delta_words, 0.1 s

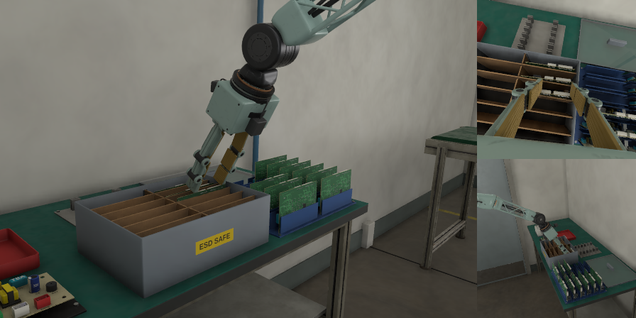R -62 278 936, -36 87 33, 67 0 74, 74. Base. Camera 1160, 1 24 97, 100 -2 0

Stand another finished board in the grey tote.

R down 6 tipaway 0 close 9 B500500500
